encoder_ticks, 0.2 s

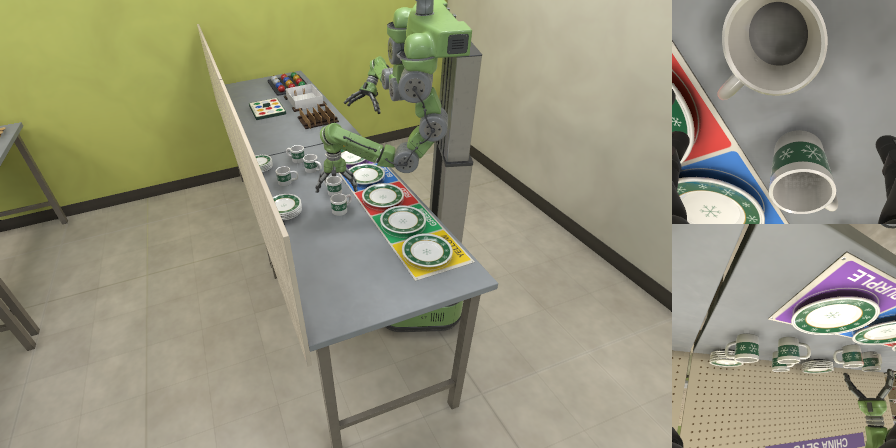R joints 81 0 75 16 142 161 -105, 262 -537 974, 41 52 -74, -79 62 0, 126, tips 18 -101 127, 18 102 128, -18 102 128, -18 -102 129. L joints -12 -25 45 93 118 150 -53, 389 129 912, -1 0 -100, 100 -5 -1, 126, tips 18 83 140, 18 -80 142, -18 -79 142, -18 79 143. Torso joints 787. Base. Camera 303 1685 1919, 5 -79 -61, -100 -1 -7
2966,2045,2896,2235,3667,3879,849,126,18,-101,127,18,102,128,-18,102,128,-18,-102,129,1912,1768,2563,3101,3393,3760,1446,126,18,83,140,18,-80,142,-18,-79,142,-18,79,143,787,0,0,2048

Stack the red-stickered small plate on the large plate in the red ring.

2966,2046,2895,2234,3667,3879,849,126,18,-101,127,18,102,129,-18,102,129,-18,-102,129,1946,1885,2544,2990,3426,3715,1367,126,18,86,140,18,-85,139,-18,-85,139,-18,86,140,787,0,0,2048
